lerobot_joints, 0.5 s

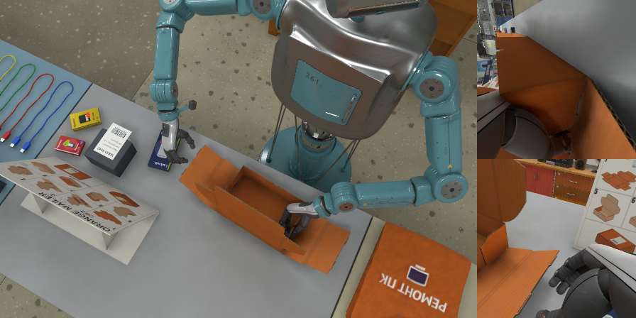R joints 31 70 -49 104 79 -37 30, 440 -290 915, -14 48 -87, 99 7 -12, 35, tips 15 21 124, 21 72 126, 4 72 125. L joints 29 40 -58 107 23 -36 -42, 474 118 859, 73 10 -68, -3 99 12, 0, tips 15 -39 124, 21 -51 124, 6 -50 124. Torso joints 373. Base. Camera 800 155 2170, -32 -22 -92, -54 84 -1
{"right_j1.pos": 31.1, "right_j2.pos": 69.6, "right_j3.pos": -48.7, "right_j4.pos": 104.4, "right_j5.pos": 79.0, "right_j6.pos": -36.9, "right_j7.pos": 30.2, "right_grip.pos": 37, "right_thumb_x.pos": 15.4, "right_thumb_y.pos": 21.5, "right_thumb_z.pos": 124.2, "right_index_x.pos": 20.9, "right_index_y.pos": 72.0, "right_index_z.pos": 125.6, "right_middle_x.pos": 4.1, "right_middle_y.pos": 71.9, "right_middle_z.pos": 125.4, "left_j1.pos": 28.8, "left_j2.pos": 39.9, "left_j3.pos": -58.3, "left_j4.pos": 107.1, "left_j5.pos": 22.5, "left_j6.pos": -36.4, "left_j7.pos": -42.5, "left_grip.pos": 0, "left_thumb_x.pos": 15.0, "left_thumb_y.pos": -38.7, "left_thumb_z.pos": 123.9, "left_index_x.pos": 20.8, "left_index_y.pos": -50.8, "left_index_z.pos": 124.0, "left_middle_x.pos": 6.0, "left_middle_y.pos": -50.1, "left_middle_z.pos": 124.3, "t1.pos": 373.4, "forward.pos": 0.0, "left.pos": 0.0, "turn_left.pos": 0.0}

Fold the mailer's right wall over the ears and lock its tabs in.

{"right_j1.pos": 30.4, "right_j2.pos": 60.8, "right_j3.pos": -53.2, "right_j4.pos": 105.4, "right_j5.pos": 61.3, "right_j6.pos": -35.7, "right_j7.pos": 44.4, "right_grip.pos": 36, "right_thumb_x.pos": 15.6, "right_thumb_y.pos": 21.6, "right_thumb_z.pos": 124.1, "right_index_x.pos": 20.8, "right_index_y.pos": 72.2, "right_index_z.pos": 125.2, "right_middle_x.pos": 4.9, "right_middle_y.pos": 71.7, "right_middle_z.pos": 125.4, "left_j1.pos": 27.2, "left_j2.pos": 39.9, "left_j3.pos": -58.1, "left_j4.pos": 106.1, "left_j5.pos": 20.1, "left_j6.pos": -34.0, "left_j7.pos": -42.7, "left_grip.pos": 0, "left_thumb_x.pos": 20.2, "left_thumb_y.pos": -72.7, "left_thumb_z.pos": 105.6, "left_index_x.pos": 19.2, "left_index_y.pos": -32.0, "left_index_z.pos": 113.7, "left_middle_x.pos": 5.2, "left_middle_y.pos": -41.2, "left_middle_z.pos": 119.0, "t1.pos": 372.2, "forward.pos": 0.0, "left.pos": 0.0, "turn_left.pos": 0.0}
